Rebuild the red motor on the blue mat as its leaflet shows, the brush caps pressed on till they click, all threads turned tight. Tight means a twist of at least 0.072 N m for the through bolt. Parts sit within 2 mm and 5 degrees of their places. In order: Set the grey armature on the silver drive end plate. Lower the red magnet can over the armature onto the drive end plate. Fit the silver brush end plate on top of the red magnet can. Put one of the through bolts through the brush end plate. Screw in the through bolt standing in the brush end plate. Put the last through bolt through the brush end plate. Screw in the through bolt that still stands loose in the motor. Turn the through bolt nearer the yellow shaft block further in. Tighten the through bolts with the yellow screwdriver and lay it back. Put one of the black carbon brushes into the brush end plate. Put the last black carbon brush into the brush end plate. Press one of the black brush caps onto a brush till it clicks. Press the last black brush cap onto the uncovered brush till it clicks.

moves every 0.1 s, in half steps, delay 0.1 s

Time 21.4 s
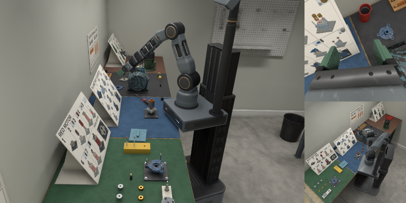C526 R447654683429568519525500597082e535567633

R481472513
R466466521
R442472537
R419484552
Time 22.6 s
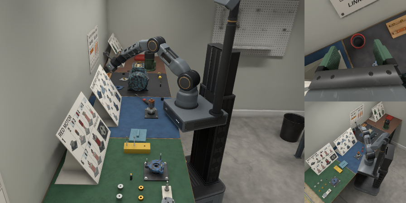C526 R411670707429568519525500597082e507596652

R495566503
R500542503
R502518501
hold
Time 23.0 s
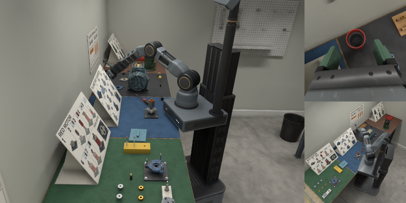C526 R410681707429568518525500597082e505602654

hold
R500500500
R500502500
R496508502
R490516502
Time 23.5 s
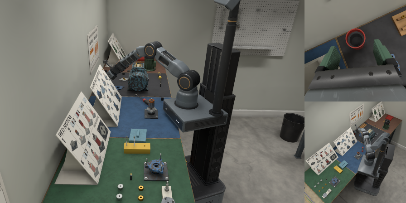C526 R410682708429568518525500597082e504603655

R483530504
R476542506
R468544507
R464540509
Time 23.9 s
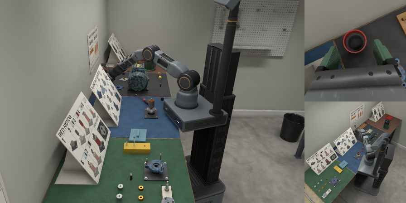C526 R405689709429568518525500597082e500613656

R464534509
R467530508
R476520506
R489512504
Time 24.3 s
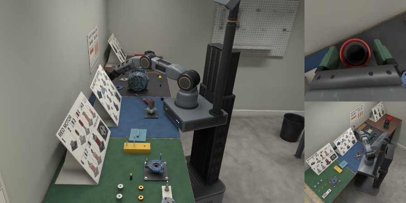C526 R398696710429568518525500597082e497626657

R496504502
hold
hold
R500500500499500502460
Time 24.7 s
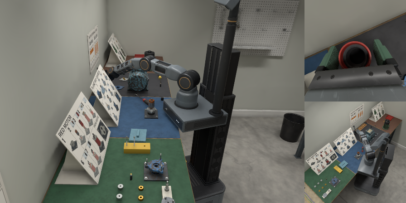C526 R398697711429568518525500597082e497627657

R500500500499500502460
R502500501500500500460
hold
R500498500500500500460
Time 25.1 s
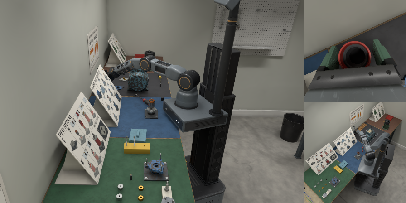C526 R398697711429568518525500597070e497627657

R500500500500500500460
R500500500500500500460
R500500500500500500490
R500500500500500500490
R500500500500500500490
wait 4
R500488500
R500474500
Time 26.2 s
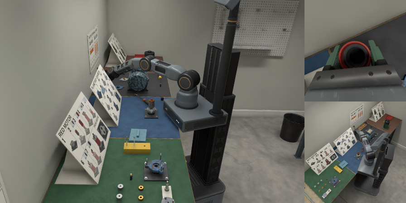C526 R398697711429568518525500597060e497627657

R500446500
R504422495
R511406493
R516402490
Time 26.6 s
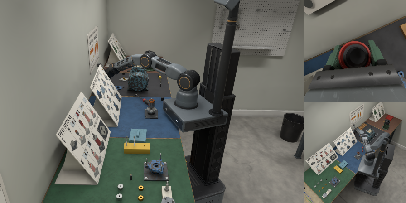C526 R398684710429568518525500597060e499615656

R519400490
R520400488
R523400485
R527402484
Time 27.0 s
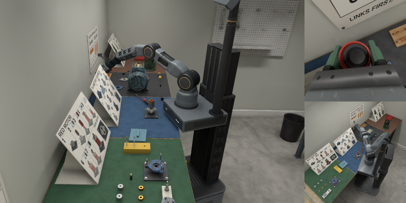C526 R402663708429568518525500597060e505599652

R538408477
R549416471
R562432464
R572448459
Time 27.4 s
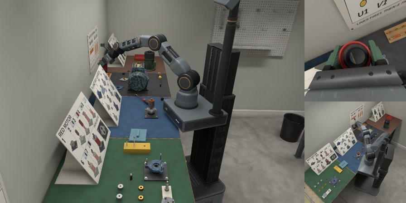C526 R413642701429568518525500597060e515583645

R572466459
R565480463
R548492475
R531496485
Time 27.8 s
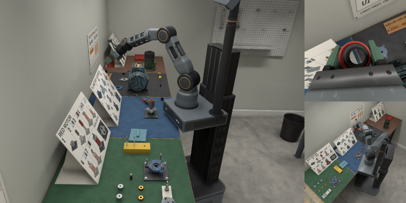C526 R426637694429568518525500597060e527572638

R515500492
R504498495
hold
hold
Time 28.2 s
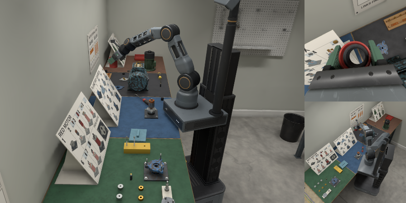C526 R428637692429568518525500597060e528571637

R502498501 B500500501
B498500504
B495500510
B491500516
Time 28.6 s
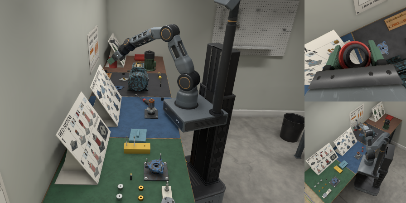C526 R428637689429568516522500597060e529571636

B488500521
R501498498 B485500525
B481500531
B478499537
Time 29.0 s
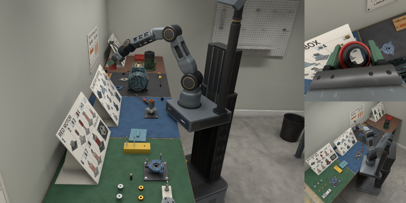C526 R428637677427568509512500599060e534571635

R503496500 B475499543
B473499547
B470499552
R501496498 B468499557
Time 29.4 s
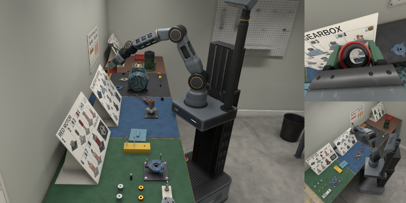C526 R432637660427568498498500600060e543571633

B465499563
B464498567
B462498572
R503498500 B461498574
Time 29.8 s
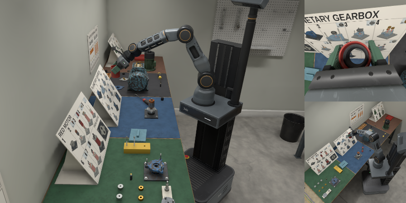C526 R441637636429568483477500597060e555571633

B459497577
B458497580
B458497580
R500498500 B457497580
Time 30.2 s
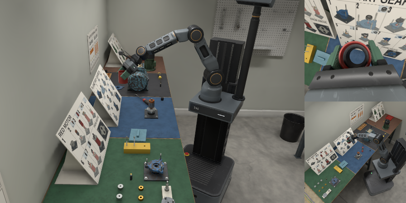C526 R458637611435568466454500589060e569571637

B457497582
B457497581
B458497581
B459497580
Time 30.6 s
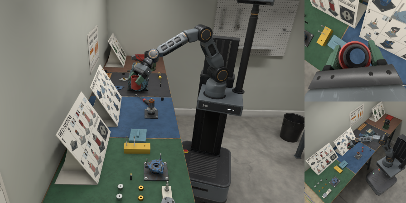C526 R481637591446568451433500574060e582571644

B460497577
B461497574
B462497571
B464497567
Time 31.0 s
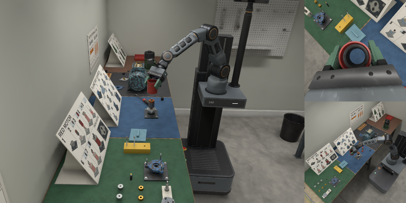C526 R506637577459568439417500556060e592571653

R499498502 B467497563
B469497558
B471498552
B474498545
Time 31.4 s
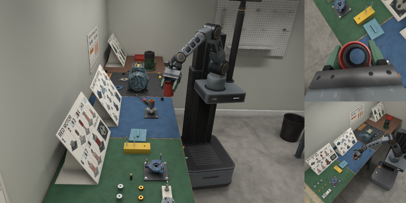C526 R531637571472568432407500538060e598571662

B477498540
R500498500 B480498535
B483499529
R499498502 B487499523
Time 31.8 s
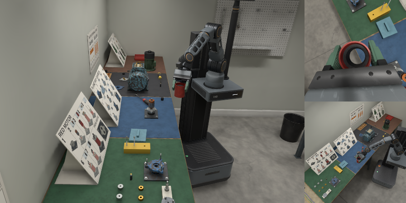C526 R543637570480568430404500528060e601571668

R499498502 B490499518
R499498502 B493499513
B497499507
B496499499
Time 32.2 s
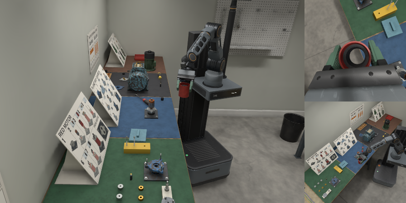C526 R546637571482568429403500525060e602571670

B487499489
B474500475
R496494507 B461501457
B451502444
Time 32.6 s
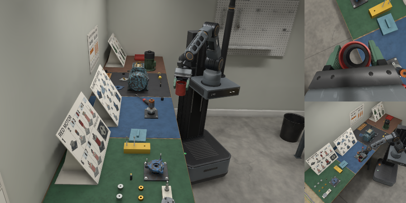C526 R536637584479568430404500529060e596571681

R498496506 B444503437
B441504433
R500496503 B439505433
B440505437
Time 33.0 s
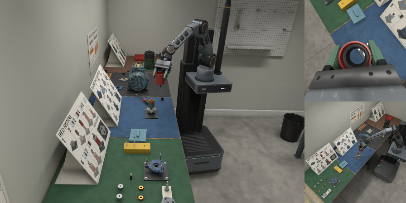C526 R506637626467568435411501546060e582571711

B445505444
R503498500 B454504454
B464503465
B475503478
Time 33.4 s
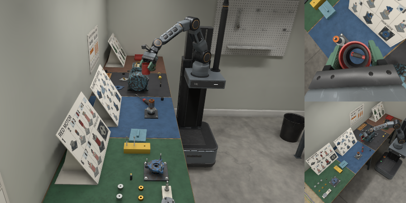C526 R487637663458568440418501558060e575571736

R503498497502500501500 B488502490
R504498495
hold
hold
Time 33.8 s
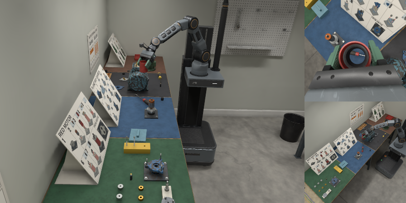C526 R486637667456568441420500559060e574571740

hold
hold
R505502488500498500500 B500500500
R509508474500494500500
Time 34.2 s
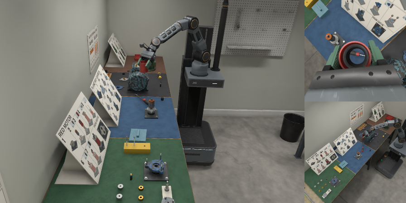C526 R486638666457568441419500558060e574571739

R517518449500490500500
R525526427500488500500
R530532412500486500500
R532534404500484500500
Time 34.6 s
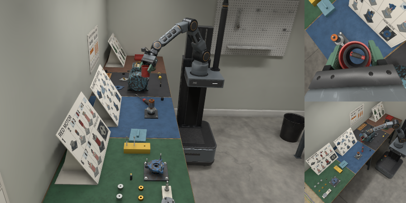C526 R491644652462568437414500551060e571576732

R533534402500484500500
R533534402499484502500
R532534404497484500500
R531536405498484499500
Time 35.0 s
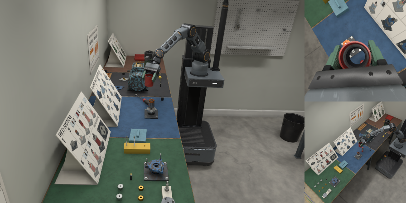C526 R498652630470568433409500540060e568586719

R526542423500488500500
R520548446
R511540472499498502500
R502528491
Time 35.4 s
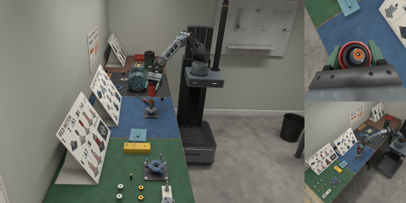C526 R502662617474568431406500535060e566595711

R500514500
hold
hold
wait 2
R499502502
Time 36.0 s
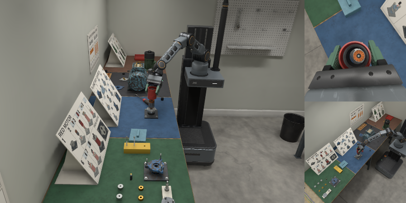C526 R502665616474568431406500535060e566596710

R497510503501500498500
R497520503
R499526502
R500530500
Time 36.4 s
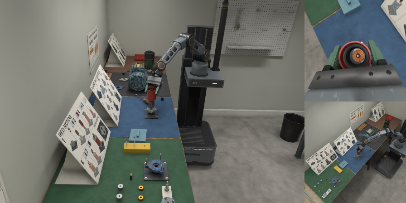C526 R501668617475568432406500535060e565599709

R502532501
R502532501
R502530501
R502530501
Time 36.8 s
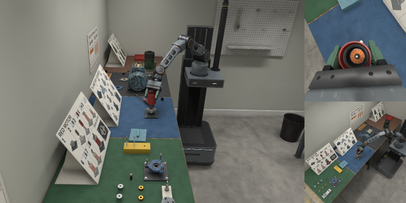C526 R501676617474568432406500535060e563602708

R502530501
R502522501
R499514502
R499504502
